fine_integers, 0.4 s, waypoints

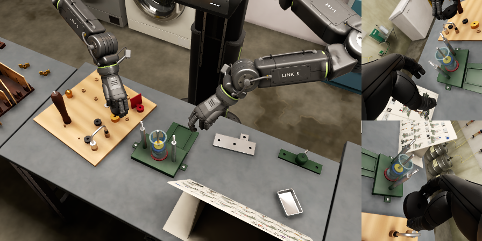R 476 -108 181, 11 -9 -99, 58 82 -1, 48, tips 13 8 105, 20 68 105, 5 69 105, -8 35 48, -18 35 43. L 437 168 221, 0 0 -100, -77 64 0, 50, tips 13 -8 104, 20 -71 105, 5 -71 105, -8 -34 56, -18 -33 50. Base. Camera 964 340 985, -53 -25 -81, -45 89 2
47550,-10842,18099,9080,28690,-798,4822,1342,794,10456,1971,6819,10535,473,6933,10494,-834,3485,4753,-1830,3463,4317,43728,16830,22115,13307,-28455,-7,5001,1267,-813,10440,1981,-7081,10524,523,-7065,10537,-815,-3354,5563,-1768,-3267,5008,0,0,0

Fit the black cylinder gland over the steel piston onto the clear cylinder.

48470,-302,21014,13419,26982,-965,3320,1394,2804,10172,1921,5761,10414,503,5980,10304,-843,3447,4809,-1772,3387,4377,43738,16848,22103,13306,-28455,-4,5019,1270,-800,10440,1979,-7100,10524,517,-7046,10536,-819,-3346,5565,-1783,-3246,4932,-4,-1,-1
